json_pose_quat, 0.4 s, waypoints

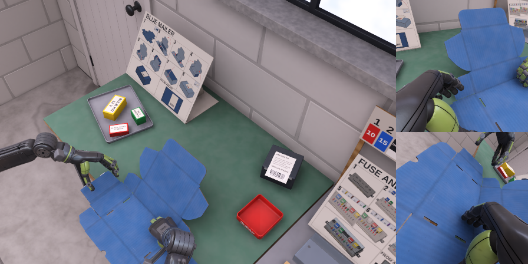R 481 -106 866, 10 0 -100, 6 100 1, 88, tips 12 -5 124, 20 99 125, 3 98 125, -12 99 122, -27 97 106. L 457 177 929, -4 -61 -79, -99 10 -3, 76, tips 15 -1 124, 21 -92 125, 4 -92 125, -12 -93 122, -27 -90 109. Base. Camera 236 -541 2012, 43 47 -77, 74 -67 0
{"right": {"position": [0.481, -0.106, 0.866], "rotation": [0.048, 0.031, 0.998, 0.003], "gripper": 0.088, "thumb": [0.012, -0.005, 0.124], "index": [0.020, 0.099, 0.125], "middle": [0.003, 0.098, 0.125], "ring": [-0.012, 0.099, 0.122], "little": [-0.027, 0.097, 0.106]}, "left": {"position": [0.457, 0.177, 0.929], "rotation": [0.230, 0.631, -0.706, 0.224], "gripper": 0.076, "thumb": [0.015, -0.001, 0.124], "index": [0.021, -0.092, 0.125], "middle": [0.004, -0.092, 0.125], "ring": [-0.012, -0.093, 0.122], "little": [-0.027, -0.090, 0.109]}, "base": [0.000, 0.000, 0.000]}

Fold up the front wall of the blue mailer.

{"right": {"position": [0.477, -0.107, 0.852], "rotation": [0.039, 0.030, 0.999, -0.007], "gripper": 0.086, "thumb": [0.015, -0.004, 0.124], "index": [0.021, 0.097, 0.126], "middle": [0.004, 0.098, 0.125], "little": [-0.028, 0.099, 0.105]}, "left": {"position": [0.395, 0.110, 0.903], "rotation": [0.062, 0.625, -0.748, 0.215], "little": [-0.028, -0.094, 0.107]}, "base": [0.000, 0.000, 0.001]}
